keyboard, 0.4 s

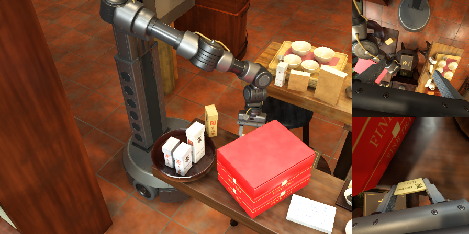R 226 1160 1047, -10 94 -32, -96 0 27, 60. L 153 577 1299, 0 100 0, 58 0 82, 110. Camera 1187, -5 69 72, 100 7 0

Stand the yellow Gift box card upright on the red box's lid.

R> r24 s2 q1 x4
